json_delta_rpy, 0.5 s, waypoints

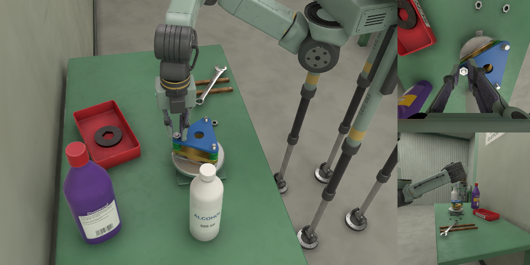R 688 147 140, 0 0 -100, -99 17 0, 17. Base. Camera 847 765 816, -22 -64 -73, -95 31 2

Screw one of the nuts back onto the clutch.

{"arm": {"position": {"x": 1.0, "y": 0.2, "z": 0.0}, "rotation": {"roll": 0.0, "pitch": 0.0, "yaw": 16.7}, "grip": 0.23}, "base": {"forward": -0.1, "left": 0.0, "turn_left": 0.0}}
